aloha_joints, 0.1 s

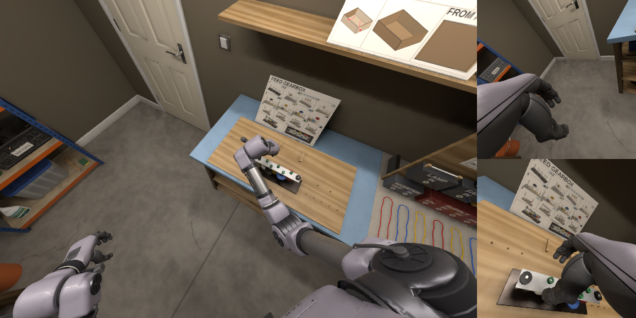R joints 16 -4 90 -39 -95 69, 501 -345 174, 0 1 -100, 25 -97 -1, 62, tips 15 8 124, 24 85 125, 5 86 125, -11 40 66, -27 38 59. L joints -9 36 122 26 -72 19, 441 390 207, 0 0 -100, -100 0 0, 44, tips 15 -18 124, 23 -76 126, 5 -76 125, -13 -76 122, -34 -77 109. Torso joints 797. Base. Head -29 62. Camera 216 -32 871, 41 -23 -88, -49 -87 0
[-0.150, 0.635, 2.130, 0.450, -1.260, 0.336, 0.46, 0.015, -0.018, 0.124, 0.023, -0.076, 0.126, 0.005, -0.076, 0.125, -0.013, -0.076, 0.122, -0.034, -0.077, 0.109, 0.285, -0.067, 1.567, -0.684, -1.650, 1.209, 0.65, 0.015, 0.008, 0.124, 0.024, 0.085, 0.125, 0.005, 0.086, 0.125, -0.011, 0.040, 0.066, -0.027, 0.038, 0.059, 0.797, 0.000, 0.000, 0.000, -0.512, 1.081]

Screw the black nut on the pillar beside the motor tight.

[-0.149, 0.632, 2.130, 0.447, -1.261, 0.334, 0.46, 0.014, -0.017, 0.124, 0.024, -0.076, 0.126, 0.005, -0.076, 0.125, -0.014, -0.076, 0.122, -0.035, -0.077, 0.109, 0.169, 0.007, 1.773, -0.509, -1.552, 0.891, 0.65, 0.015, 0.008, 0.124, 0.024, 0.086, 0.125, 0.005, 0.086, 0.125, -0.011, 0.040, 0.066, -0.027, 0.038, 0.059, 0.797, 0.000, 0.000, 0.000, -0.510, 1.079]
